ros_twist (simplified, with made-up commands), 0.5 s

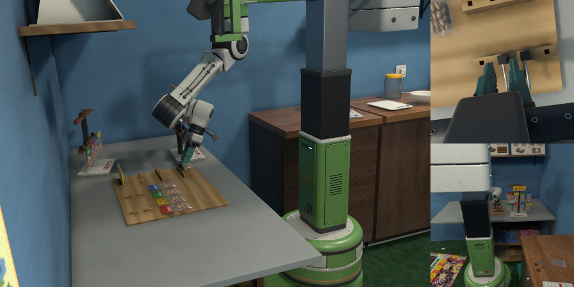R 514 -126 876, 44 1 -90, 3 -100 0, 20. Base. Camera 899 1550 1459, -29 -91 -29, -95 31 -6

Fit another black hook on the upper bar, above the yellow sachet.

twist: {linear: {x: 0.030, y: 0.004, z: -0.055}, angular: {x: 0.00, y: 0.00, z: 0.00}}
gripper: {position: 0.024}
cmd_vel: {linear: {x: 0.000, y: 0.000}, angular: {z: 0.000}}
